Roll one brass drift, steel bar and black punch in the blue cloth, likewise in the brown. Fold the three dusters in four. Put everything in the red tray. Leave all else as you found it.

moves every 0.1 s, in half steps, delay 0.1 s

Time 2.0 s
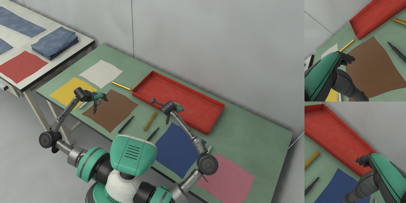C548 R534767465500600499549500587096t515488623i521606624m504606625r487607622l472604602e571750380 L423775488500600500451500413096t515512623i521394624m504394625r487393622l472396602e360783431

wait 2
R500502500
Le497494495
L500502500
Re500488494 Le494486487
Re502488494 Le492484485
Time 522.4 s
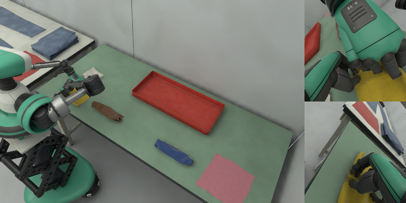C548 R353809534507599508425500566011t515533625i524559625m506558625r490540566l478539560e426714473 L368809552500600502422499563000t516460622i517446623m507456564r490459557l478458552e271757549

Rt500506499i500495500m500495500 Lr499499499
Rt501506500i500495500m500495500 Lt504468483r500499499
Rt501502500i500495500m500494500 Li507531482
Rt500501499i499494499m500494499 Lt504467483
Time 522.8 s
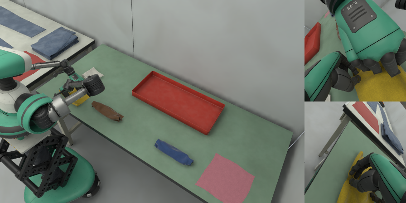C548 R353809534507599508425500566004t515536625i524555626m506555626r490540566l478539560e426714473 L368809552501600502422499563000t516460622i517446624m507455563r490458556l478458551e271757549

Rt500501499i499493499m500498499
Rm500500499 Lt504466482i507531481
Rt501511497i499497498m500495497 Li507532481
Rt503526491i497491496m499487494r500500498l501501498
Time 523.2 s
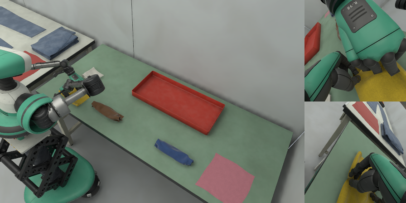C548 R353809534507599508425500566003t515534625i524550626m506553626r490540566l478539560e426714473 L368809552500600502422499563000t516460623i517446624m507455563r490457556l478458551e271757549

Rt505538482i495486492m498481490r500500497
Rt505541478i495484491m497480488r500500497l501501497 Li507532480
Rt505541478i493483491m497479488r500500497
Ri493484492r500500497l500500498
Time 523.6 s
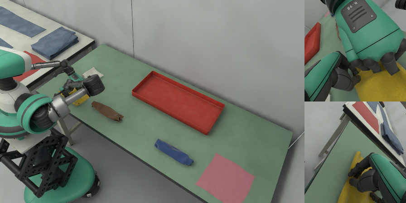C548 R353809534507599508425500566000t514537624i526548625m507552626r490540563l479540558e426714473 L368809552500600502422499563000t516461623i517446624m507455563r490457556l478458551e271757549

Rr500500497l500500498
Rr500500497l500500498
Ri495483491r500501497l500501498
Rl500501498
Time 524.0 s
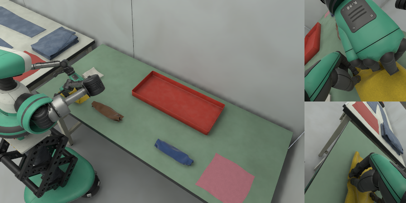C548 R353808534507599508425500566000t512538624i523549625m506552626r490540560l479540555e426714473 L368809552500600502422499563000t516460623i517446624m507455563r490457556l478458551e271757549

Rr500501498l500501498
Rl500501498
Rm498479487r500501499
Rr499501499
Rr499501499
Rr500501499
Rr500501499
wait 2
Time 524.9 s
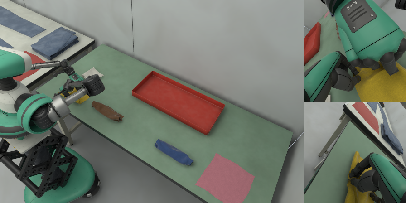C548 R353808534507599508425500566000t512538624i523549625m506552626r490543556l478542551e426714473 L368809552500600502422499563000t516460623i517446624m507455563r490457556l478458551e271757549

R501504498 L500498500
R501500498 L500494500
R500494500 L499488502
R500488500 L502484501
R500480500 L500480500
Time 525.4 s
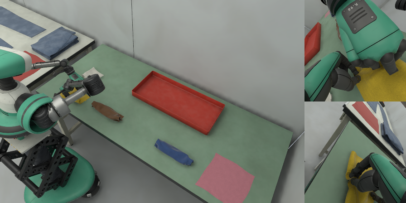C548 R353808534507599507425501566000t512538624i523549625m506552626r490543556l478542551e426713473 L368808553500600502422499563000t516460623i517446624m507455563r490457556l478458551e271757549

R501476498 L501476498
R501472498e499470496 L500472500
R499472497e497468497 L501472498
R501470498 L501472498
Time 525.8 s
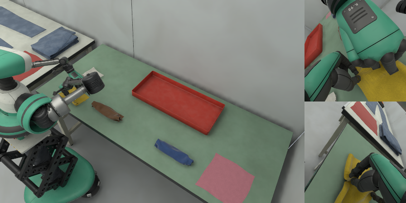C548 R353803534507599507425500566000t511538624i523549625m506552626r490543556l478542551e426709473 L369803553501600502422499563000t516460623i517446624m507455563r490457556l478458551e271756550

R501472498 L501472498
R503472497 L503472499
R503472497 L503472497
R503470497 L503472497
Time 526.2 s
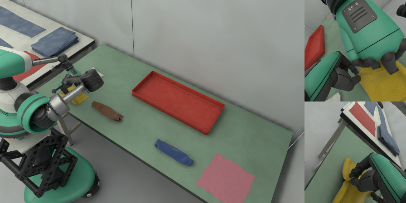C548 R354797534507599507425501566000t511538624i523549625m506552626r490543556l478542551e426704472 L369797552501600502422499563000t516460623i517446624m507455563r490457556l478458551e271754551

R503470497 L503470497e503486510
R504472495 L503470497
R504472495e497472490 L504472495
R503470497 L506472496
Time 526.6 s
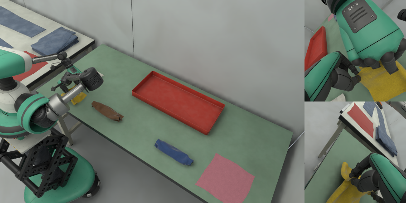C548 R354791533507599507425501566000t511538624i523549625m506552626r490543556l478542551e426699469 L370791552501600502422499563000t516460623i517446624m507455563r490457556l478458551e271751553

R503470497 L506472496
R504472495 L504472495
R506472496 L504472495
R506472496 L506472496
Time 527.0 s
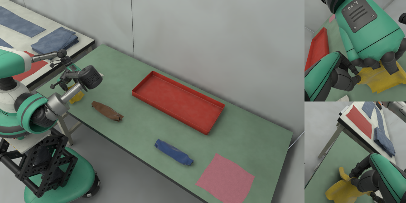C548 R355785532507599507425501566000t511538624i523549625m506552626r490543556l478542551e426694467 L371785551501600502422499563000t516460623i517446624m507455563r490457556l478458551e273750553

R506472494 L506472496
R506472494e504482482 L506472496
R506472494e504482482 L506472494
R506472494e503488484 L507474492
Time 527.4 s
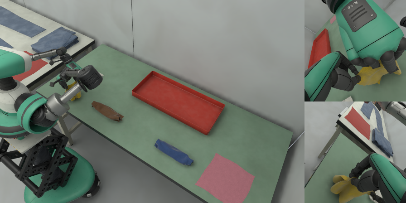C548 R357780531507599507425501566000t511538624i523549625m506552626r490543556l478542551e427690463 L372780550501600502422499563000t516460623i517446624m507455563r490457556l478458551e274748554

R507472492e506488481 L509472492
R510478491e509492480 L509478492
R511478493e509492480 L509478492
R509482492500498500500 L509482492
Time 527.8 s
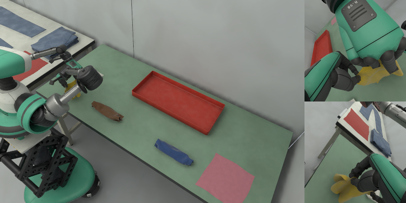C548 R358775530507599507425501566000t511538624i523549625m506552626r490543556l478542551e428688459 L374775548501600502422500563000t516460623i517446624m507455563r490457556l478458551e276747555

R508484494 L508484494
R506488496 L506488496
R505492497 L504492495
R503496497
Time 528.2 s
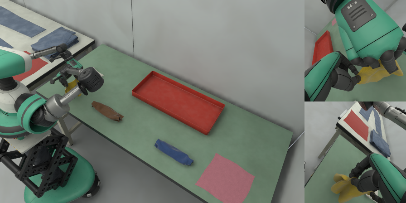C548 R360772529507599508425500566000t511538624i523549625m506552626r490543556l478542551e430688456 L375772547501600502422500562000t516460623i517446624m507455563r490457556l478458551e278746556

R501498498 L500498500
hold
hold
hold
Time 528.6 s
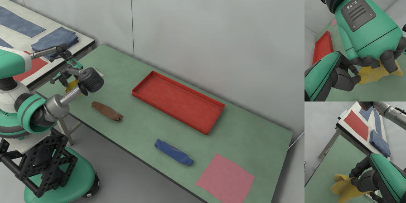C548 R360771529507599507425500566000t511538624i523549625m506552626r490543556l478542551e430688456 L375772547501600502422500563000t516460623i517446624m507455563r490457556l478458551e279746556

hold
hold
hold
hold
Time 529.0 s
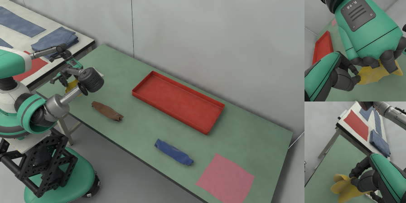C548 R360771529507599507425501566000t511538624i523549625m506552626r490543556l478542551e430688456 L375772547501600502422500563000t516460623i517446624m507455563r490457556l478458551e279746556

hold
hold
hold
hold
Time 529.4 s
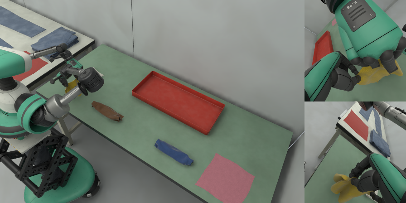C548 R360771529507599507425501566000t511538624i523549625m506552626r490543556l478542551e430688456 L375772547501600502422500562000t516460623i517446624m507455563r490457556l478458551e279746556

hold
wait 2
L501500498
R503500497 L506500496
R509502492 L509502492
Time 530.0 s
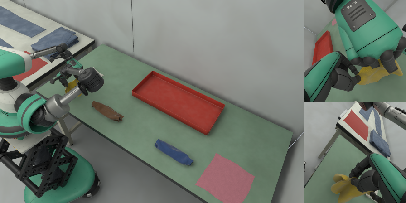C548 R360771529507599507425501566000t511538624i523549625m506552626r490543556l478542551e430688456 L375772547501600502422500562000t516460623i517446624m507455563r490457556l478458551e279746556

R515504488 L514502490
R517506487499500497500 L517504487499500497500
R518506485 L518504483
R518504485499500497500 L518506485
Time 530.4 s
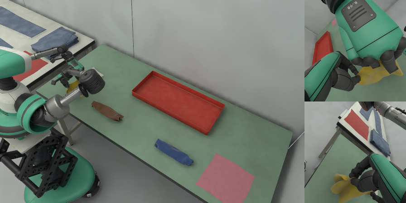C548 R363772527508599507425501566000t511538624i523549625m506552626r490543556l478542551e432688453 L378772545501600501422500563000t516460623i517446624m507455563r490457556l478458551e281746556

R518504485 L518506485
R518506485498500499500 L518506485499500497500
R518506483498500499500e506498483 L518504485
R518506485499500497500e506496483 L518504485499500497500
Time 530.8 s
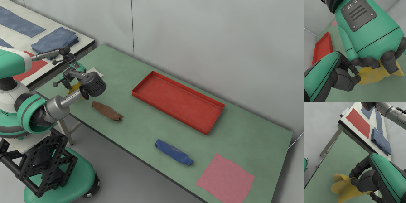C548 R366773524509599506425502566000t511538624i523548625m506552626r490543556l478542551e434689450 L382774542502600501422501563000t516460623i517446624m507455563r490457556l478458551e284748555

R515502488 L515504486
R511504491 L511504491
R506502494498500499500
R503500499 L503500499
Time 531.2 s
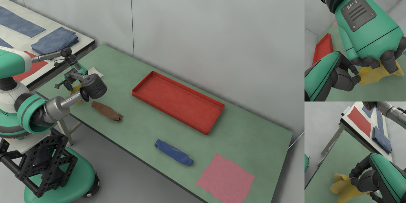C548 R369774521510599506425503566000t511538624i523548625m506552626r490543556l478542551e435689446 L385775540503600500422502563000t516460623i517446624m507455563r490457556l478458551e286748554

hold
hold
hold
R500502500 L498500499498500499500
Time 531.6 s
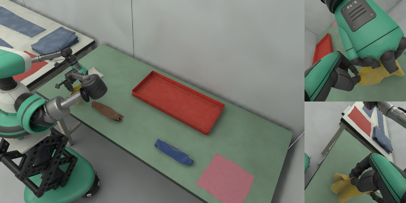C548 R370774521510599505425504566000t511538624i523548625m506552626r490543556l478542551e435690446 L385775539503600500422502563000t516460623i517446624m507455563r490457556l478458551e286748554

R500504500499500497500 L498502499
R497506501 L497506501497500497500
R495506503497500497500 L497508503
R494510504497500497500 L494510504497500497500
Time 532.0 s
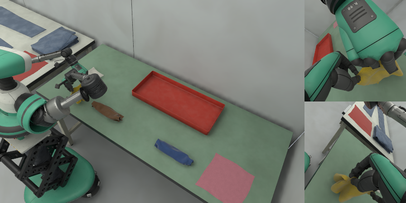C548 R370775521511599505425505566000t511538624i523548625m506552626r490543556l478542551e435689447 L385775539504600499422504562000t516460623i517446624m507455563r490457556l478458551e286749554

R494510506497500495500 L494510506497500495500
R492512506496500494500 L492512506496500494500
R489514507496500494500 L489514507496500494500
R487516508494500494500 L489516509494500494500
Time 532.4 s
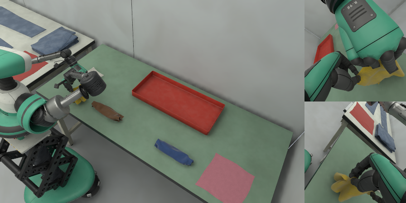C548 R369777522514599502425509566000t511538624i523548625m506552626r490543556l478542551e433689451 L384778540507600497422508562000t516460623i517446624m507455563r490457556l478458551e283751554

R488516511494502492500 L488516511494500492500
R485514512496500494500 L485514512496500494500
R484514511497500495500 L484514511496500494500
R481512513497500495500 L483514513496500494500
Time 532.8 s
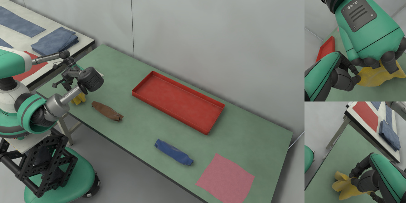C548 R366781524518598498426515565000t511538624i523548625m506552626r490543556l478542551e429688458 L382781542512599493423514562000t516460623i517446624m507455563r490457556l478458551e279753552

R480512514496500494500e473496535 L480514514496500494500
R480512516495500496500e474498533 L480512516
R480514516497500497500 L478514516497500497500
R480514516497500495500 L480514514495500496500
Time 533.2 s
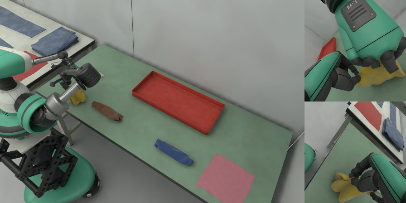C548 R363783527522597495426520565000t511538624i523548625m506552626r490543556l478542551e424688465 L378784545515598490423518562000t516460623i517446624m507455563r490457556l478458551e274754551

R482514517497500495500 L482514517496500494500e476498496
R480514514497500497500 L482514515497500495500
R481514513497500497500e485520526 L480516514497500497500i507533480
R481516513497500495500e490524524 L481516513497500497500
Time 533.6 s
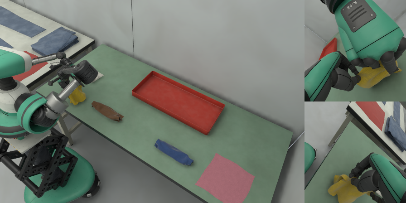C548 R359787530525597493427523564000t511538624i523548625m506552626r490543556l478542551e419689471 L374787548518598488424522561000t516460623i517446624m507455563r490457556l478458551e269755550

R482516515497500495500e492528523 L482516515497500497500
R482514515497500497500e488526523 L482516515497500495500t504466482
R483516513497500497500e486524523 L483516513496500494500
R481516513497500495500e486526523 L483516513
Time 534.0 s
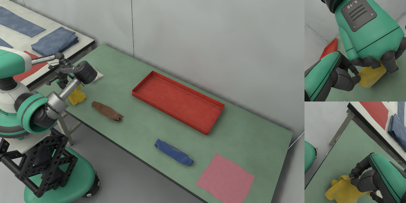C548 R355790533528596491428527564000t511538624i523548625m506552626r490543556l478542551e417695476 L370790551521597486425525561000t516460623i517446624m507455563r490457556l478458551e266756549

R482516515497500495500e487528521 L482516515497500497500t504466481e494504498
R483518513e487532521 L483518513497500497500i507534479
R483516513499500497500e485524518 L483516513497500495500
R483516513497500497500e485528518 L484518511
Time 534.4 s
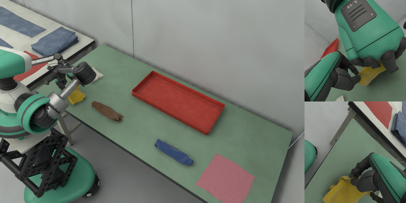C548 R351793536530595489428530563000t511538624i523548625m506552626r490543556l478542551e414700481 L367793554524596483425529560000t516460623i517446625m507455563r490457556l478458551e263756548

R483516513497500497500e485532518 L483516513497500497500
R483518513497500497500 L483516513497500497500
R485518514 L483520513497500497500
R483518513499500496500 L483518513497500497500
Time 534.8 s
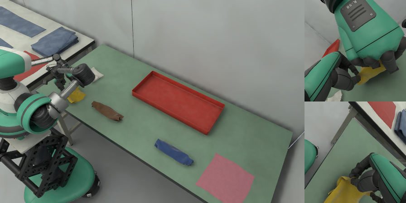C548 R348797538532594487429533562000t511538624i523548625m506552626r490543556l478542551e411706484 L364797557526595481426532559000t516460623i517446625m507455563r490457556l478458551e261757546

R484518511499500496500 L483518513497500497500
R482518511497500497500 L483516513
R485516514497500497500e480526514 L485516514499500497500
R485516514e483532513 L485516512499500497500
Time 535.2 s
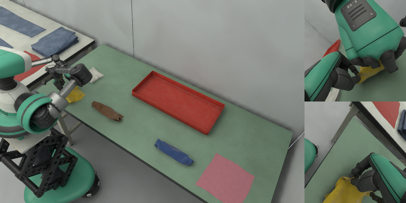C548 R345801541535593485430536562000t511538624i523548625m506552626r490543556l478542551e406709488 L360801559528594480427535559000t516460623i517446625m507455563r490457556l478458551e259758545

R485516512499500497500e486530510 L485516512497500497500
R486512510e487526508 L486512510
R489510509499500497500e487526508 L489512509499500497500
R491508508e492522504 L491510508
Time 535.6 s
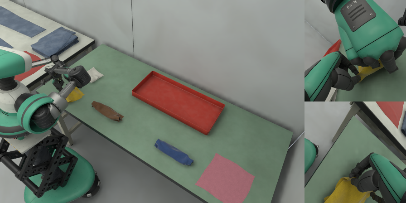C548 R342804543536592484431538561000t511538624i523548625m506552626r490543556l478542551e403715490 L357804562530593478427537558000t516460623i517446625m507455563r490457556l478458551e258759544

R492510506e492524504 L492510506
R494506506e495522503 L494504504
R495504503e497520501 L494504504498500499500
R497502501501500498500e497512501
